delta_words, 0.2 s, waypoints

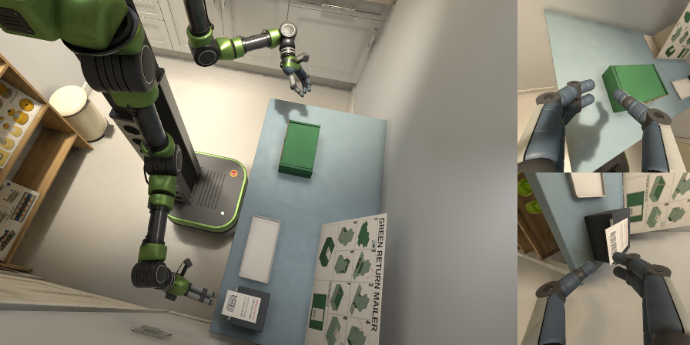R -156 1107 52, 80 53 -29, 50 -85 -18, 26, tips 0 -22 146, 12 21 147, -12 21 147. L 194 1054 841, 50 60 -62, -54 -35 -77, 26, tips 0 22 146, 12 -21 147, -12 -21 147. Base. Camera 2105, 1 91 41, 100 -1 0

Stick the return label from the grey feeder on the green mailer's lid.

R right 10 down 5 near 2 tipnear 2 tipright 3 close 1t500500500i500500500m500500500 L right 0 open 1t500500500i500500500m500500500
